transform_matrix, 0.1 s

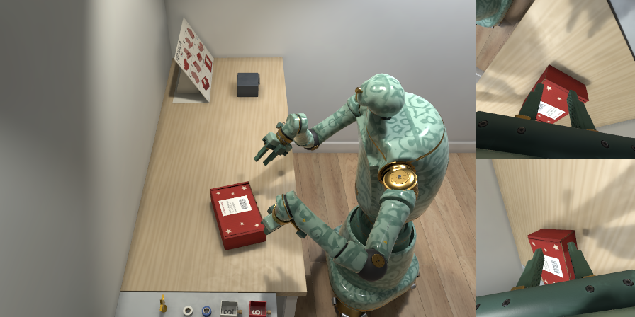R 557 -26 159, 62 18 -76, -73 -21 -65, 40. L 528 317 178, 19 -29 -94, 82 57 -1, 40. Base. Camera 612 1192 1389, 2 -71 -71, -100 -2 -2
right matrix: 0.277 -0.731 0.624 0.557 -0.961 -0.213 0.177 -0.026 0.004 -0.648 -0.761 0.159; gripper: 0.040
left matrix: -0.540 0.820 0.188 0.528 0.769 0.572 -0.287 0.317 -0.343 -0.010 -0.939 0.178; gripper: 0.040
base: 0.000 0.000 0.000

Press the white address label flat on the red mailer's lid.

done
